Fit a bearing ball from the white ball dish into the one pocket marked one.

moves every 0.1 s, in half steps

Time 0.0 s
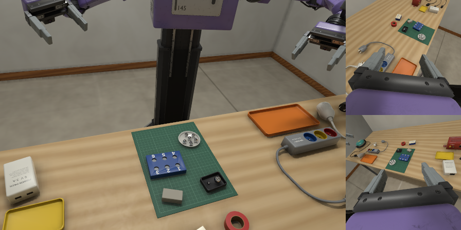C539 R437566406570544444434512426094e402578513 L609575412442556440432508573094e660550527

hold
R509504497
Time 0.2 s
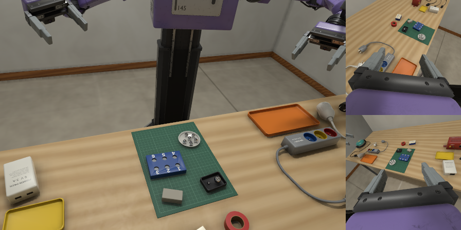C539 R437566406570544444434512426094e402578513 L609575412442556440432508573094e660550527

R521510496503502503500
R541518494503502506500
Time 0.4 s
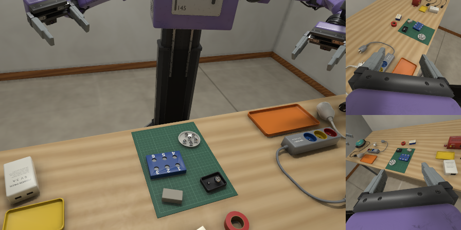C539 R439567406570545444433512426094e402578512 L609575412442556440432508573094e660550527

R561526491505504509500
R579536488507506510500
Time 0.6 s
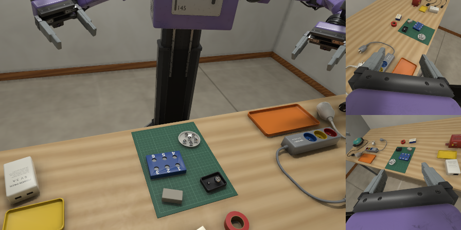C539 R443569405569546444433511427094e402578512 L609575412442556440432508573094e660550527

R595546486508508511500
R608552485507508513500
